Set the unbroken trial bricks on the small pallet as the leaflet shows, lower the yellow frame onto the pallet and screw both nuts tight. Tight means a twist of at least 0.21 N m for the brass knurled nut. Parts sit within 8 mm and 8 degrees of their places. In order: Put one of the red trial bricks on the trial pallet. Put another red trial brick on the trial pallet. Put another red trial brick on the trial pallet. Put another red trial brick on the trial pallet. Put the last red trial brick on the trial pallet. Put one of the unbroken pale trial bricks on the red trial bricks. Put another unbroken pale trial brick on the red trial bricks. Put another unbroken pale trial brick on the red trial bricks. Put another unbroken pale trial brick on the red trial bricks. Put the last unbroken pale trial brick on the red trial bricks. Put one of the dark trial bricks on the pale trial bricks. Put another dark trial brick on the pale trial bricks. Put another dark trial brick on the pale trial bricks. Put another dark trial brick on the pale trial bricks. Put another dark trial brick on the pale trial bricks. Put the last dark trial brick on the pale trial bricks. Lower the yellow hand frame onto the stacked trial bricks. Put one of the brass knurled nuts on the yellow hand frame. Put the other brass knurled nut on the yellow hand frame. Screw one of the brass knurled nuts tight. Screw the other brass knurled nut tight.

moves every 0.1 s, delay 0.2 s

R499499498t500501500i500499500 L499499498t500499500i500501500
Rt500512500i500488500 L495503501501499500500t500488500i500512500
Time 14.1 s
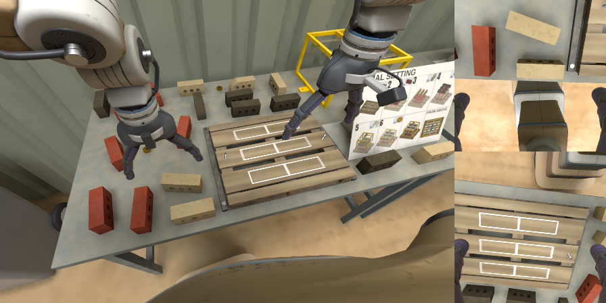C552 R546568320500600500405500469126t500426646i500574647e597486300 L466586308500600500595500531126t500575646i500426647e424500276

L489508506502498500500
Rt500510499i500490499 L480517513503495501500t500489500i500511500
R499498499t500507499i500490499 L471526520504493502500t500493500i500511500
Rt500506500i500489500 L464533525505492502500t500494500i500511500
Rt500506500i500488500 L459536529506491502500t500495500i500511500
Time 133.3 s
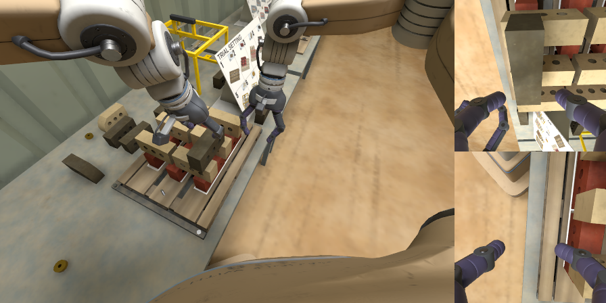C552 R522604345492598483410500543053t500465646i500534646e569517326 L484582331517593534411500545052t500535646i500466646e428505278

L446524505
L442527505
L440529505
L440528506500501500500e463518490
L439529506e467517489
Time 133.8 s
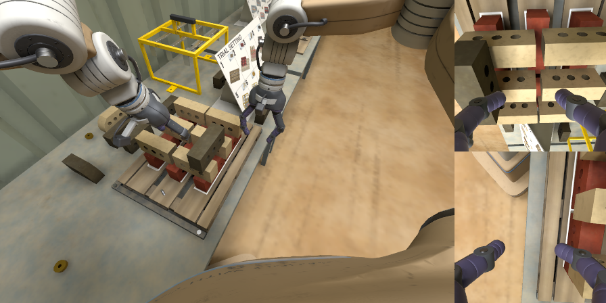C552 R522604345492598483410500543053t500465646i500534646e570517326 L462590334517593534411500545052t500535646i500466646e410510276

L439528507
L440528506
L439529506
L440528507
L441528507
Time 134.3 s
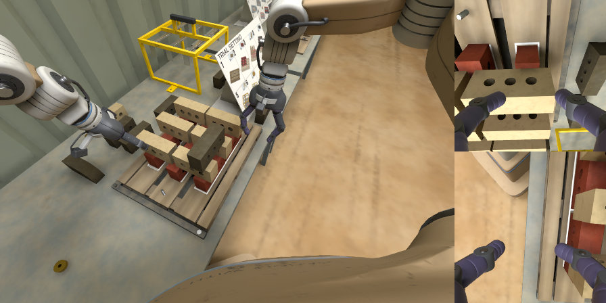C552 R522603345492598483410500543053t500465646i500534646e570517326 L431605338518593533411500546052t500535646i500466646e393519271

L444526506
L448525505
L459519503
L473512502
L487505501
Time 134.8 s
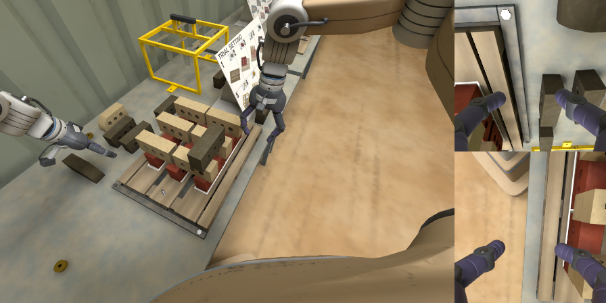C552 R522603345492598483410500543053t500465646i500534646e570517326 L402620342518593533411501546052t500535646i500466646e386530267

hold
hold
hold
hold
hold
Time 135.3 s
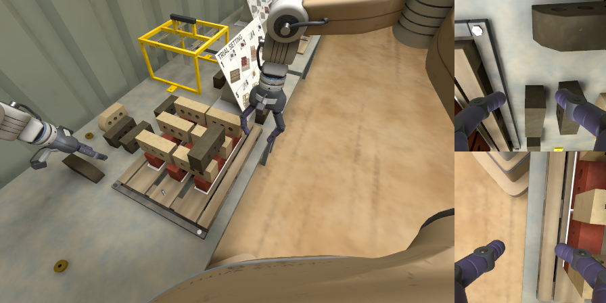C552 R522603345492598483410500543053t500465646i500534646e570517326 L394623343517593533411500546052t500535646i500466646e386534268

hold
L502498498
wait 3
B501499500
B505495500
B510489500
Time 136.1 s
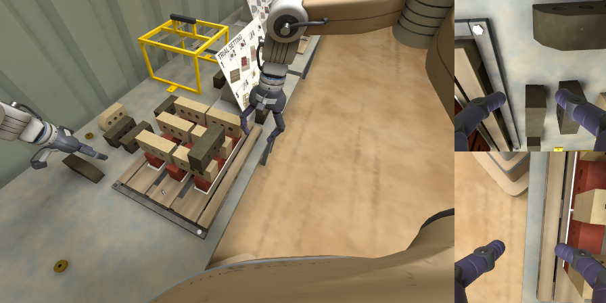C552 R522603345492598483410500543053t500465646i500534646e570517326 L394623343517593533411500546052t500535646i500466646e386534268

B516483500
B522478500
B528473501
B532468501
B535464500
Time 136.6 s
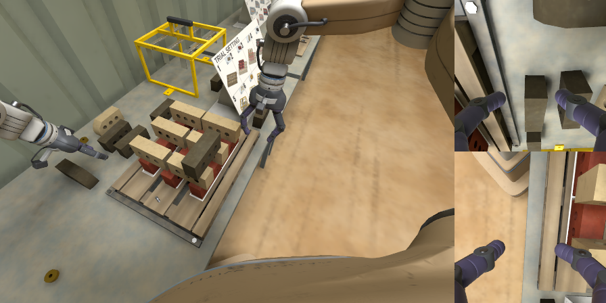C552 R523603346492598483410500543053t500465646i500534646e570518327 L395623344517593533411500546052t500535646i500466646e387534269

L502498498 B538461500
B541458500
B543457500
B542457500
B542457500
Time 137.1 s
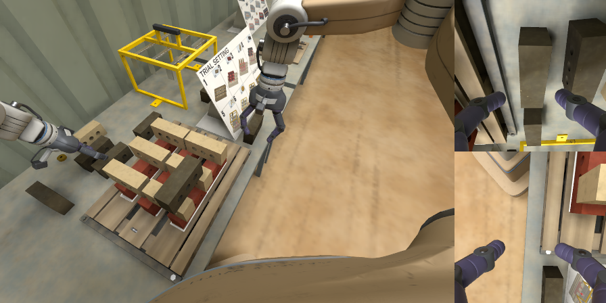C552 R522603346492598483410500543053t500465646i500534646e570517326 L395623343517593533411500546052t500535646i500466646e386534268

B540459500
B539461500
B535465501
B532468501
B527473500
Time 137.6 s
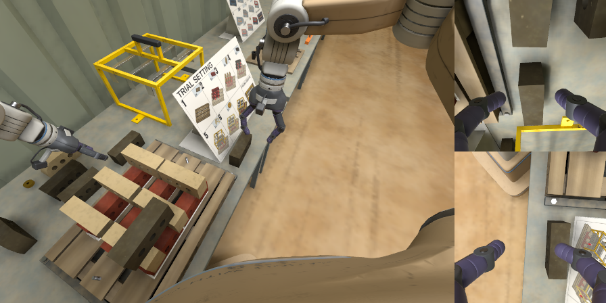C552 R522603345492598483410500543053t500465646i500534646e570517325 L395623343517593533411500546052t500535646i500466646e386534267

B522477500
B517482500
B511489500
hold
hold
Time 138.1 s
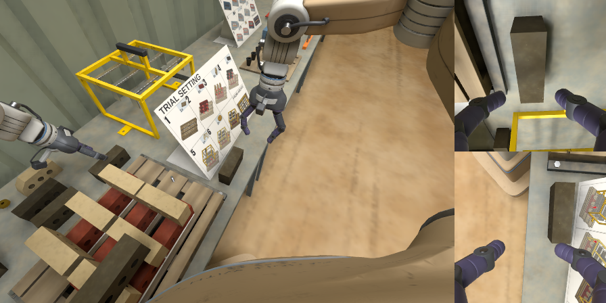C553 R522603345492598483410500543053t500465646i500534646e570517325 L395623343517593533411500546052t500535646i500466646e385534266

hold
hold
hold
hold
hold
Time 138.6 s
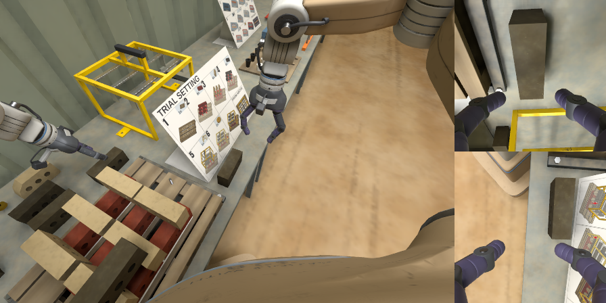C552 R522603345492598483410500543053t500465646i500534646e571517326 L395623343517593533411500546052t500535646i500466646e386534268

hold
R495504497499500501500 L499507496500499500500
R489511497497500502500 L498516496500498500500
R479521496494500502500 L498528496500498500500
R472528495492500503500 L499533498
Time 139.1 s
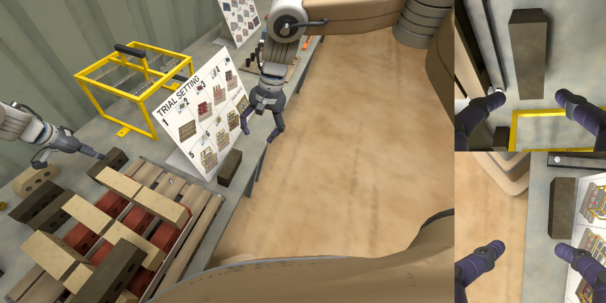C552 R522604345491598483410500543053t500465646i500534646e570518326 L394624343517593533411500545052t500535646i500466646e386534268

R468533494492500504500 L500529498
R470531494493500504500 L501518498t500494500i500505500
R476525494494500504500 L502508498t500488500i500511500
R484516495496500503500 L502502498t500489500i500511500
R493508497 Lt500499500i500501500
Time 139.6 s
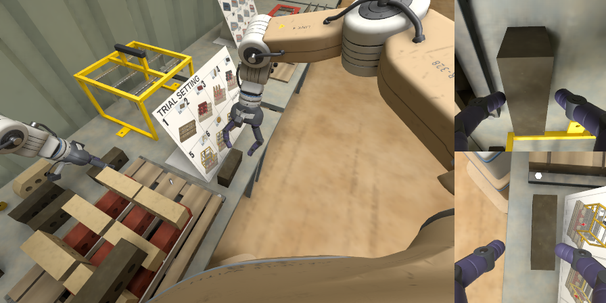C552 R508618343487594470409501542053t500465646i500534646e554530327 L394638342517593533410501544050t500534646i500467646e389544269

Lt500493498i500512497
Lt500481492i500530488
Lt500470486i500543477
Li500542478
R501498498 L501496498t500470486i500544477
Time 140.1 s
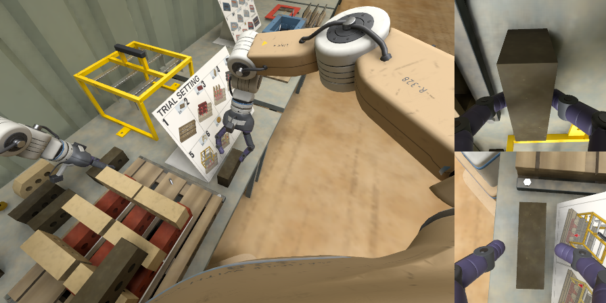C552 R503623342484593466409500542053t500465646i500534646e548535326 L394639342517593534410500544035t500525645i500474646e389545269

L501488498
L501477498
L501461499
L502450498
L504440496
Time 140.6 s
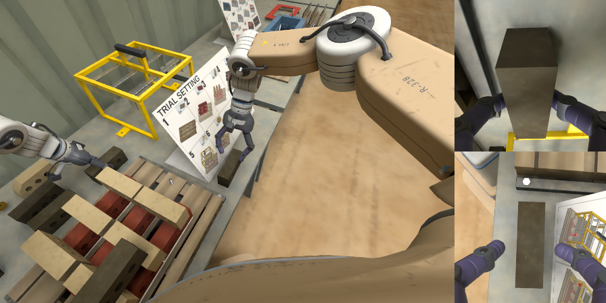C552 R503623342484593466409500542053t500465646i500534646e548535326 L394636342517593533410500544033t500524645i500474646e388543268

L507440492
L514441486e493464489
L521446479e492465485
L528454472e492470483
L533462467e492476482
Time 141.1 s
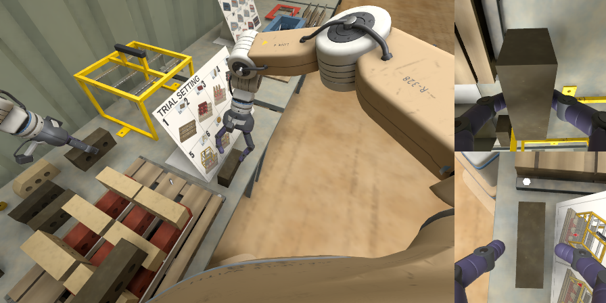C552 R503623342484593466409500542053t500465646i500534646e548535326 L397610339516593534410500544033t500524645i500474646e382525262

L538468463e494480484
L539473462
L540476461
L541477460499501499500
L542477459
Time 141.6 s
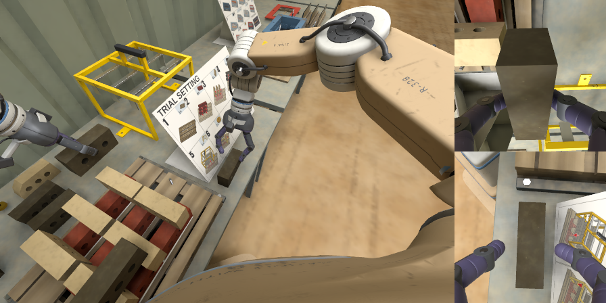C552 R503623343484593466409500542053t500465646i500534646e548535326 L412592324516593534410499544033t500524645i500474646e377512252

L541477460499501500500e508481498
L539478462e511478499
L537479464e513478501
L529483471499501499500e511483500
L521488480e509488501
